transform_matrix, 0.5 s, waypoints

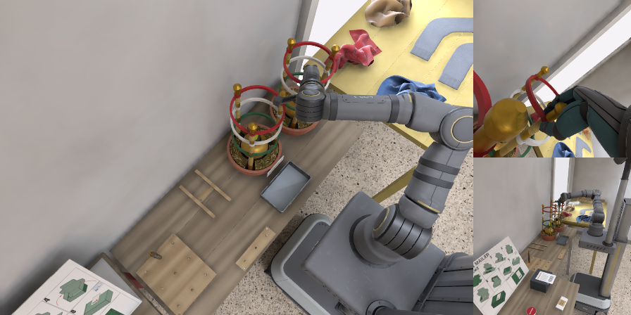R 482 -193 327, 16 -32 -93, 41 -84 36, 12, tips 12 25 104, 20 49 105, 4 50 105. Base. Camera 255 350 1106, 27 -28 -92, -75 -66 -2
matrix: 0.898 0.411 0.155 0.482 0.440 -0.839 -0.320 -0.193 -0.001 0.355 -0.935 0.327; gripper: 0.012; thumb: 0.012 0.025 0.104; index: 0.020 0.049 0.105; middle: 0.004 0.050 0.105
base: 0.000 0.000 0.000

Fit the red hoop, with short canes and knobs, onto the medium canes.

matrix: 0.901 0.402 0.162 0.482 0.433 -0.842 -0.323 -0.193 0.006 0.361 -0.932 0.327; gripper: 0.028; thumb: 0.013 0.015 0.104; index: 0.020 0.062 0.105; middle: 0.004 0.062 0.105
